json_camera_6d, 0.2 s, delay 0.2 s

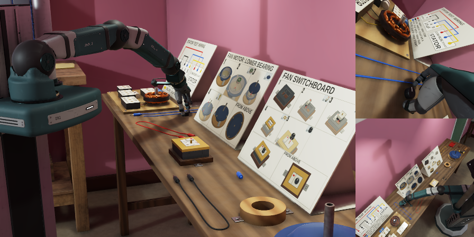R 33 -30 2074, 16 97 19, 37 -24 90, 27, tips 15 18 124, 15 76 125, 6 44 74. Base. Camera 509, -3 -97 -25
{"arm": {"position": [0.033, -0.030, 2.074], "rotation": [-0.915, 0.071, 0.398, 0.372, -0.237, 0.897], "gripper": 0.027, "thumb": [0.015, 0.018, 0.124], "index": [0.015, 0.076, 0.125], "middle": [0.006, 0.044, 0.074]}, "base": [0.000, 0.000, 0.000]}

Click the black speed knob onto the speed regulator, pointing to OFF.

{"arm": {"position": [0.033, -0.030, 2.074], "rotation": [-0.914, 0.072, 0.399, 0.373, -0.238, 0.897], "gripper": 0.017, "thumb": [0.015, 0.025, 0.124], "index": [0.015, 0.068, 0.125], "middle": [0.006, 0.043, 0.075]}, "base": [0.000, 0.000, 0.000]}
